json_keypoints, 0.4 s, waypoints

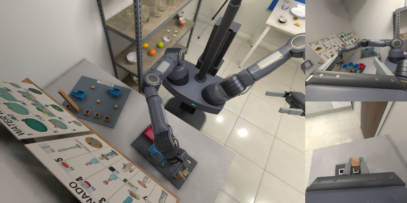R 637 198 220, 11 66 -74, 99 -17 0, 20. L 233 350 474, 44 -89 -7, -84 -39 -39, 110. Base. Camera 813 100 1021, -45 -26 -86, -56 83 4
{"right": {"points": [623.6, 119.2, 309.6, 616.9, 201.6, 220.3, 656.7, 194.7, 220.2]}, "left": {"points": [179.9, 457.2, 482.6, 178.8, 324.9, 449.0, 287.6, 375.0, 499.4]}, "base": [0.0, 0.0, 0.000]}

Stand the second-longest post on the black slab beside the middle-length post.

{"right": {"points": [612.6, 118.5, 302.7, 612.8, 199.2, 213.3, 632.6, 196.6, 213.2]}, "left": {"points": [179.9, 457.2, 482.5, 178.8, 325.0, 448.9, 287.6, 375.1, 499.4]}, "base": [0.0, -0.1, 0.000]}
